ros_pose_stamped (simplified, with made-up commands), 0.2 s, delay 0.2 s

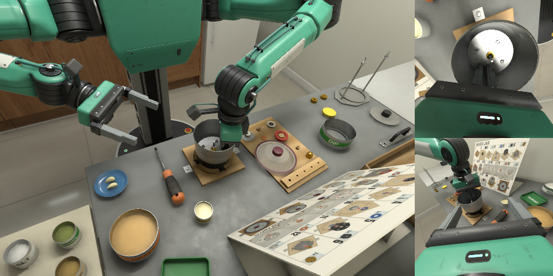R 510 -167 182, 63 73 -26, 76 -65 0, 110. L 581 25 63, 0 0 -100, -88 47 0, 8. Base. Camera 906 -230 550, -58 35 -74, 46 89 6
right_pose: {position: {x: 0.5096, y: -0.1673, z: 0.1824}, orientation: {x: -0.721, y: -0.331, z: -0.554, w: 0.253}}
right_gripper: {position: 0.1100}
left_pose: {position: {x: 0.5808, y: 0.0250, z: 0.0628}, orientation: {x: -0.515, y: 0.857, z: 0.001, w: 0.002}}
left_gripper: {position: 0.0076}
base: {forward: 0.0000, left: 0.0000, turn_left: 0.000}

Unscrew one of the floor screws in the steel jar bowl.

right_pose: {position: {x: 0.5094, y: -0.1674, z: 0.1824}, orientation: {x: -0.721, y: -0.331, z: -0.554, w: 0.252}}
left_pose: {position: {x: 0.5788, y: 0.0242, z: 0.0725}, orientation: {x: -0.515, y: 0.857, z: 0.001, w: 0.001}}
left_gripper: {position: 0.0226}
